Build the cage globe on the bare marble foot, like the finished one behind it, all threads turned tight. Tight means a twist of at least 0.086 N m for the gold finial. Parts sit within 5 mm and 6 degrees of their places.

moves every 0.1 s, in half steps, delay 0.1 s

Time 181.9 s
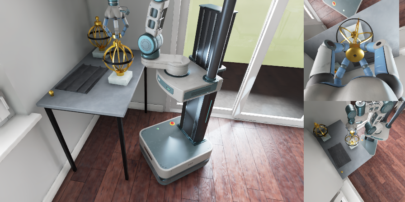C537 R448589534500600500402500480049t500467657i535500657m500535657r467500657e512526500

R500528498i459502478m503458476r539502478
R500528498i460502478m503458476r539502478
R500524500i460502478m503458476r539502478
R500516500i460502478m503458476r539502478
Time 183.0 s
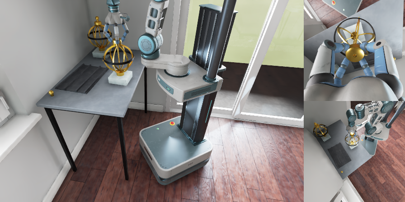C537 R448597533500600501402500480049t500467657i535500657m500535657r467500657e512525500

R500508502i459502478m503458476r539502478
R502510500i459502478m503458476r539502478
R502510500i459502478m503458475r539502478
R500508500i459502478m503458475r539502478
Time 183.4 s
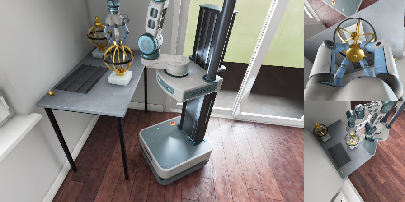C537 R448599534500600501402500480049t500467657i535500657m500535657r467500657e512525500

R498506500t500526489i459502478m503458476r539502478
R500504500i459502478m503458476r539502478
Ri459502478m503458476r539502478
Ri459502478m503458476r539502478
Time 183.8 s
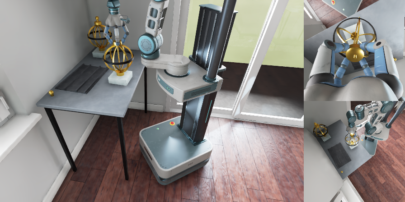C537 R448599534500600501402500480049t500467657i535500657m500535657r467500657e512525500

Ri459502478m503458476r539502478
Ri459502478m503458476r539502478
Rt500524489i461501479m503459477r537501479
Rt500512496i480501493m502479492r519501493
Rt500499500i501500500m500501500r499500500
Rt500498500i502500500m500502500r498500500
Rt500496500i504500500m500504500r496500500
Rt500490500i509500500m500509500r491500500
Rt500489500i510500500m500510500r489500500
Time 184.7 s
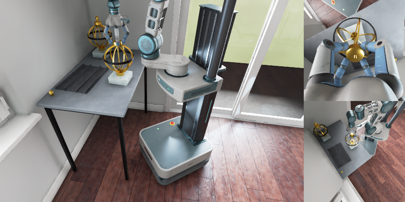C537 R448599534500600501402500480056t500463657i539500657m500539657r463500657e512525500

Rt500493500i505500500m500505500r493500500
Rt500498500
hold
hold
R500490500
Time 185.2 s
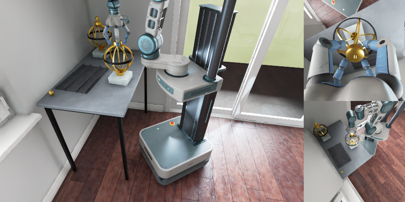C537 R448599534500600501402500480072t500455657i545500657m500546658r455500657e512525500

R500476500
R500456500
R498444498500498500500
R482442491500488502500
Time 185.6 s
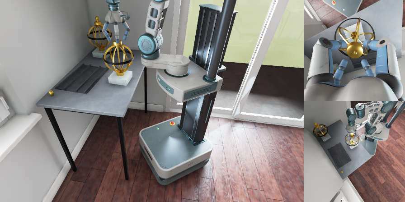C537 R448593534500600501402500480071t500455657i545500657m500545657r455500657e512526500

R460450480503472504500
R430482467505456503500
R408514454507446505500
R397538450507444507500
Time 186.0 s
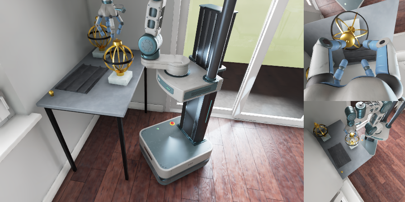C537 R437586528497600503409499458071t500455657i545500657m500545657r455500657e508525502

R399548450507444507500
R401554449507444507500
R401560449508444509500
R403564451508444509500
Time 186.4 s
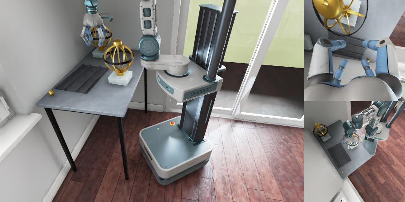C537 R416596517492600505434499425071t500455657i545500657m500545657r455500657e494524502

R407566452509444509500
R407568452509444509500
R407568450509446509500
R407568452509446509500
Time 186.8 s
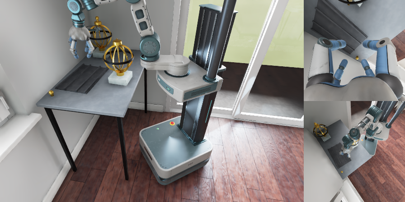C537 R394611505484598507474502403071t500455657i545500657m500545657r455500657e474529500

R409570452511444508500
R409570452511444508500
R407570452511446508500
R407568452511448508500
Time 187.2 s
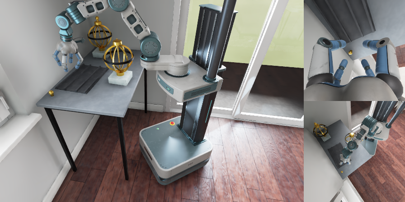C537 R377624496478597507509509401071t500455657i545500657m500545657r455500657e462535496

R407570452513448508500
R410570456513450508500
R417572463511456508500
R436572480507468507500
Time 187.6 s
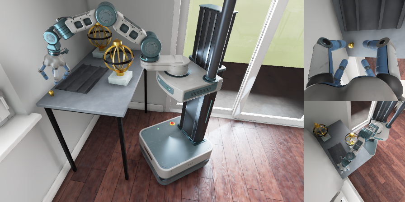C537 R358639486471596506544519412071t500455657i545500657m500545657r455500657e446551490

R456568493505480505500
R472554501503490504500
R484540503
R492522503
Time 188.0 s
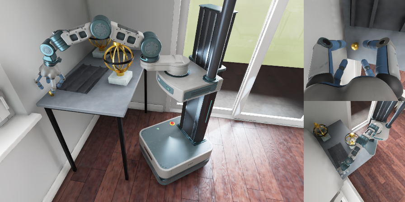C537 R350652484469595505554523419071t500455657i545500657m500545657r455500657e438565488

hold
hold
R500500500
hold
R498506500t500512500i488500500m500488500r511500500
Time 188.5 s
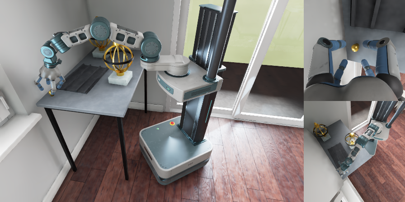C537 R349653484468595505554523419071t500455657i545500657m500545657r455500657e437567488

R496516503
R492528503t500511500i489500500m500489500r511500500
R490536504t500506498i490500497m500489497r510500497
R490536502t500502500i497500500m500497500r503500500
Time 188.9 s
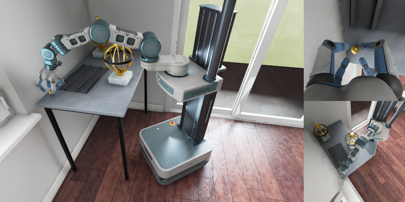C537 R348658485468595505554523419048t500467657i534500657m500534657r466500657e436570488

R490528502t500507497i489500496m500489496r510500496
R494518501t500498501i502500501m500502501r497500501
Rt500505498i491500497m500491497r508500497
Rt500496502i505500502m500505502r496500502
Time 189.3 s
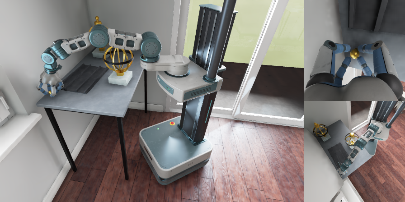C537 R346663485468595505554523419038t500470656i528500656m500528656r471500655e434576488

R500500500t500498501r497500502
hold
Rt500503500i498500501m500498501r502500501
hold
Rt500504500r504500500
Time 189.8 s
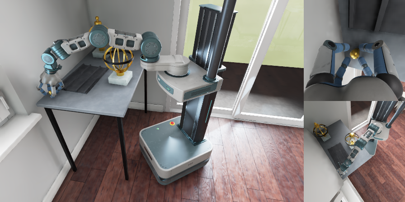C537 R346663485468595505554523419041t500470657i530500657m500530657r470500657e434577488

Rt500504500i496500500m500495500r504500500
Ri496500500m500495500r504500500
Rt500504500i496500500m500495500r504500500
Rt500504500i496500500m500495500r504500500
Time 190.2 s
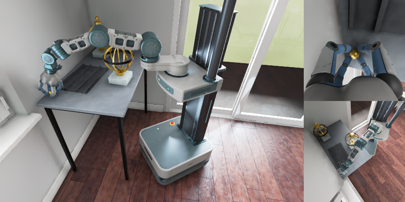C537 R346663485468595505554523419029t500475657i525500657m500524657r475500657e434577488

Rt500504500i495500500m500495500r504500500
Rt500501500m500499500r504500500
Ri499500500m500498499r500500501
Rt500503499i495500498m500494497r504500498
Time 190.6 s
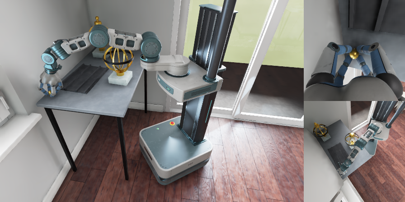C537 R346663485468595505554523419026t500477657i523500658m500522658r478500658e434577488

Rt500506497i490500495m500489495r509500495
Rt500507497i489500495m500488495r511500495
Ri489500495r509500496
hold
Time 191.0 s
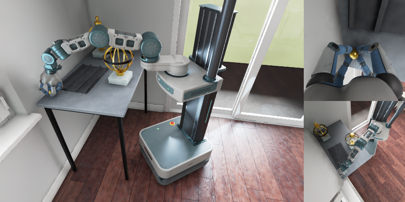C537 R346663485468595505554523419024t500478657i522500657m500521657r479500657e434577488

Rt500505498i491500496m500491496r507500497
Rt500504499i493500497m500493497r505500498
hold
R502492500
R508482499
R521478495
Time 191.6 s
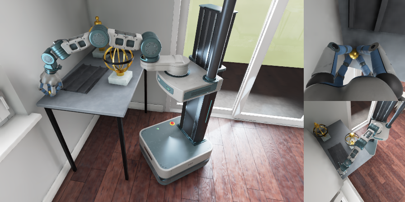C537 R346663485468595505554523419024t500478657i522500657m500521657r478500657e435576488

R542480487
R562486482
R575492478
R578498479t500505498i492500496m500491496r507500497
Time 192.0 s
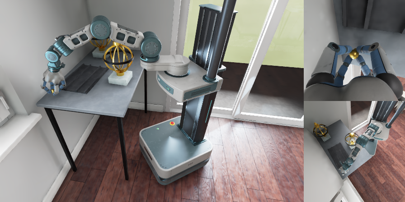C537 R354659483468594505554523419024t500478657i522500657m500521657r478500657e439564488

R576502480i491500496m500490496r508500497
R564508484t500506497i489500495m500489495r509500496
R546512486
R527512492
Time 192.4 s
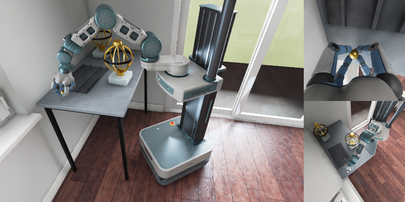C537 R371659479467594505554523419024t500478657i522500657m500521657r479500657e447551485

hold
hold
hold
R500506500
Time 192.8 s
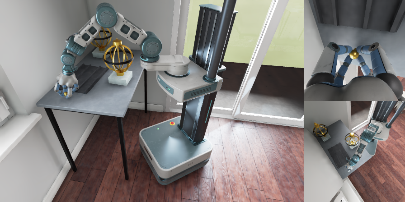C537 R373660478468595505554523419024t500478657i522500657m500521657r479500657e447551485

R500512500
R500514500
R500510500
R500506500
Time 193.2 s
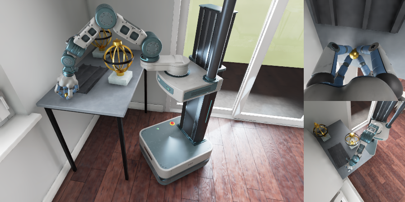C537 R373663478468595505554523419024t500478657i522500657m500521657r479500657e446552485

hold
hold
Rt500504499i492500497m500492497r507500497
Rt500501499i497500499m500497499r502500499
Rt500499500i501500500m500501500r499500500
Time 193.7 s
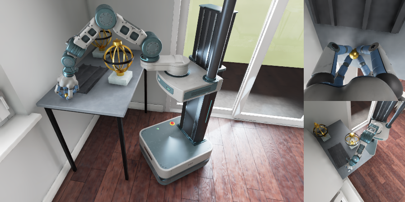C537 R373663478468595505554523419024t500478657i522500657m500521657r479500657e446552485

Rt500497500i503500500m500503500r497500500
Rt500495500i505500500m500505500r495500500
Rt500490500i510500500m500511500r490500500
Rt500493500i508500500m500509500r492500500
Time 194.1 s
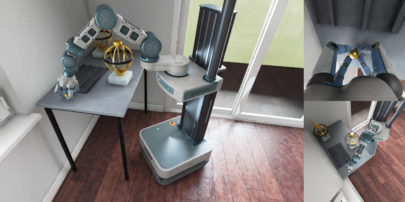C537 R373663478468595505554523419030t500475657i524500657m500524658r476500657e446552485

hold
hold
R498498500499500492500
R496498501497500480500
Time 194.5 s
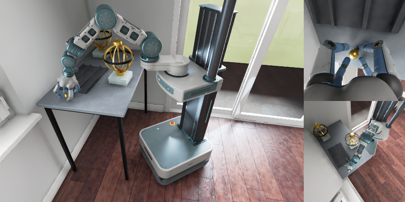C537 R373663478469595505554522419045t500468657i532500658m500532658r468500657e445553485

R494498501495500468500
R492498503492500463500
R494496503493500467500
R496498503494500475500
